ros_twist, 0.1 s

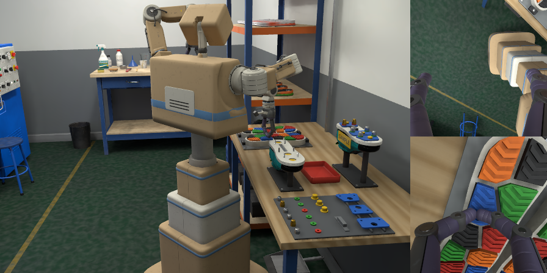R 395 -62 56, -1 -1 -100, 32 95 -2, 0, tips 0 -10 141, 0 4 141. L 286 372 385, 0 0 -100, 0 -100 0, 126, tips 0 75 146, 0 -74 147. Base. Camera -1117 -1239 649, 65 70 -30, 73 -68 -2

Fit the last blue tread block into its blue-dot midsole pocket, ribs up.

right_twist: {linear: {x: 0.004, y: -0.001, z: 0.006}, angular: {x: 0.00, y: 0.00, z: 0.00}}
right_gripper: {position: 0.000}
right_thumb: {thumb_x: 0.000, thumb_y: 0.000, thumb_z: 0.000}
right_index: {index_x: 0.000, index_y: 0.000, index_z: 0.000}
left_twist: {linear: {x: 0.000, y: 0.000, z: 0.000}, angular: {x: 0.00, y: 0.00, z: 0.00}}
left_gripper: {position: 0.126}
left_thumb: {thumb_x: 0.000, thumb_y: 0.000, thumb_z: 0.000}
left_index: {index_x: 0.000, index_y: 0.000, index_z: 0.000}
cmd_vel: {linear: {x: 0.000, y: 0.000}, angular: {z: 0.00}}
